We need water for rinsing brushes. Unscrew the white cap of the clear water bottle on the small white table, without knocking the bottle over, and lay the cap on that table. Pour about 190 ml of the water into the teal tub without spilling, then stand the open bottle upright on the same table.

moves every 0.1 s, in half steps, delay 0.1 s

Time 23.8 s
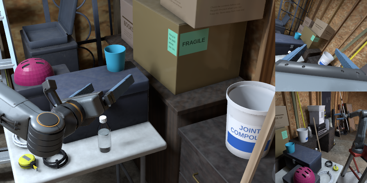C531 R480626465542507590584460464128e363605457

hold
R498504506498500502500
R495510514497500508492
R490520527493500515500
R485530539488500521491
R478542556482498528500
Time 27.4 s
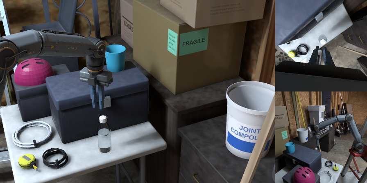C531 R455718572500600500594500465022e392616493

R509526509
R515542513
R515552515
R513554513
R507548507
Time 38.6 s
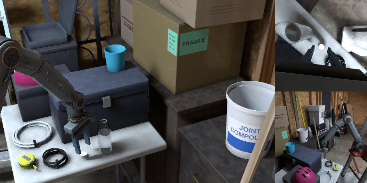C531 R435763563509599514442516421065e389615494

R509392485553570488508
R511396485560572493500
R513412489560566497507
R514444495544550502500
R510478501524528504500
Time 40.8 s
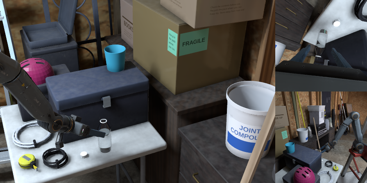C531 R450746566549563561421503561095e383610482

hold
R500500500
R500500500500500500497
R502504504502500498500
R505508508504500496500
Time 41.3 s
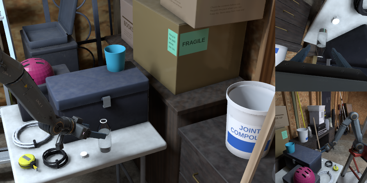C531 R451746566549562561422500562095e384610483

R511518517507500493500
R518528525513500489495
R525538534519500486500
R529542538521500484495
R531542540519500484500
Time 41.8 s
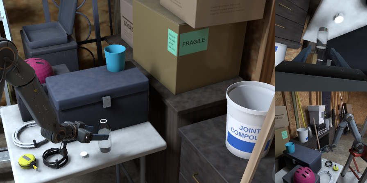C531 R455754572554550568422500562082e398620500

R527536536517500485500
R523528530513500489500
R520520526509500493500
R516512519506500496500
R509506511
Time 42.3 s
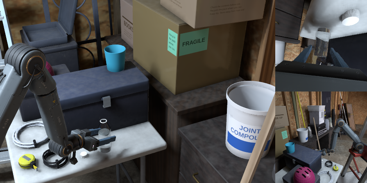C531 R462762581558535573422500562082e408633513

R504502506
hold
hold
R500500500500500500472
hold
hold
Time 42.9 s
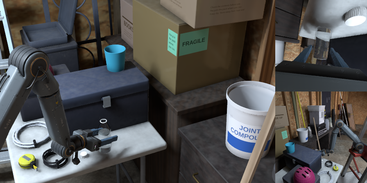C531 R463762582559535573422501562082e409634514

hold
hold
hold
hold
hold
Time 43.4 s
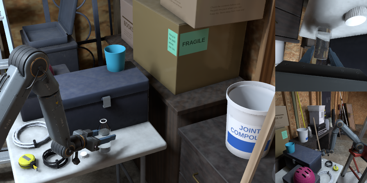C531 R463762582559535573422501562059e409634514

R500494500
R500488500
R500474500
R500464500
R500446500500502500500
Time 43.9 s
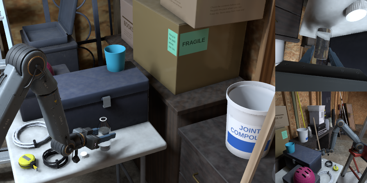C531 R463758582559535573422501562059e406630511

R500432500502504500500
R500416498502504500500
R502406498500504500500
R500394500500504500500
R500390500502506500500
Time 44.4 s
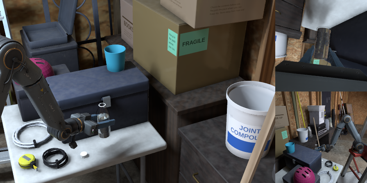C531 R463735582561535571424500565059e391616494

R500388500502506500500
R500390500500506500500
R502394506500506500500
R505402514500506500500
R510414527
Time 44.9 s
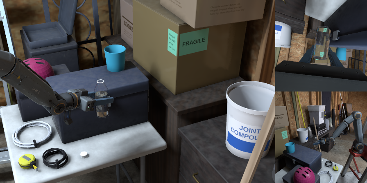C531 R464706583565535567428500570059e375607474

R513426541500504500500
R519440559502506500500
R522454572
R527468586500504500500
R530474594500504500500
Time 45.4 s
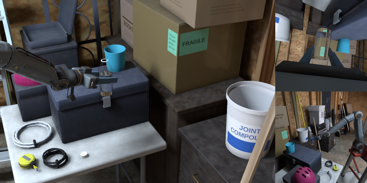C531 R470691600568534565431500573059e377608479

R530482600500504498500
R530482600
R528482594502502500500
R527482582502504500500
R521486566
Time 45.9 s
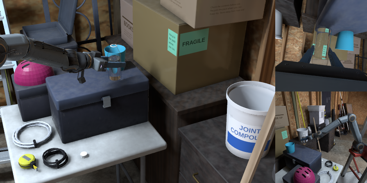C531 R478687626570534562434500575059e385616498

R516490553500502500500
R513490537
R508494525
hold
R500498502
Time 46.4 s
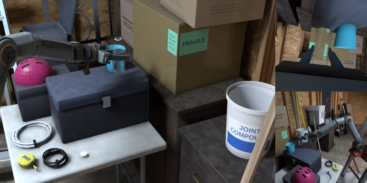C531 R481686636571534561435500576059e387620505

hold
hold
R502498502496500496492
R504498506491502493500
R509498511487502487500
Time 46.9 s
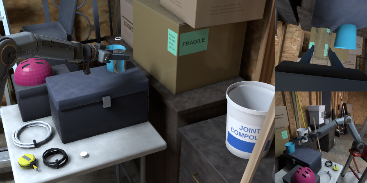C531 R482685636572534560435504576059e388620506

R515500515481500484500
R524500520474500478500
R526496522468500473504
R530498524461500467500
R532496523459500463500
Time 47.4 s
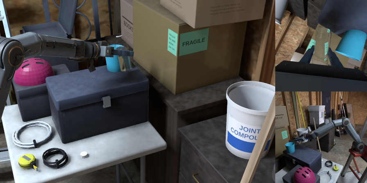C531 R488685642580532551440539570058e390627515

R528496524459500461500
R522494520459500461500
R517494513457500463500
R515494507457500463500
R508494503459500463500
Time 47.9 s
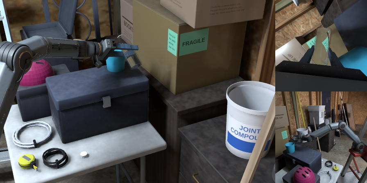C531 R495684646589521540461581545059e392636525

R504494502459500463500
R500492498463500465500
R502496498467500471500
R502496498474502476500
R500494498478502482500
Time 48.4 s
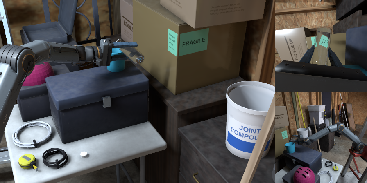C531 R495683646593506536488598515059e393640530

R500496500485500487500
R500494500491500491500
R500496500
R500494500498500498500
R500494498498500498500
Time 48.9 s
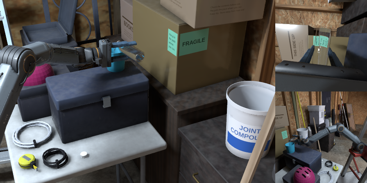C531 R495682646594502535495600506059e393641531

R500496498498500498500
hold
R500496500498500498500
hold
R500496500498500498500
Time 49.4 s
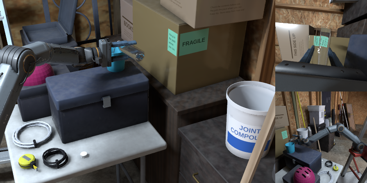C531 R495681646594502535497600504059e393641530

hold
R500496500498500498500
hold
hold
R500496500498500498500
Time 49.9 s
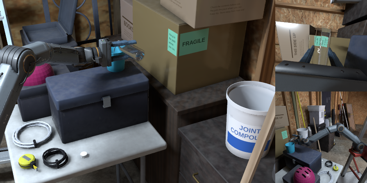C531 R495681646594501535498600503058e393641530

hold
R500496498498500498500
hold
R500496500498500498500
hold
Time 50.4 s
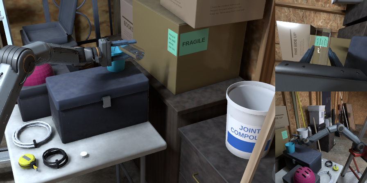C531 R495680646594500535499600501058e393640530

R500498500498500498500
R500496500
hold
R500496500498500498500
hold
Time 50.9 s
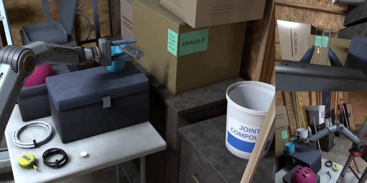C531 R495680646594500535501600500058e393641530

R500498498498500498500
R500496498
R500496500498500498500
hold
R500498500
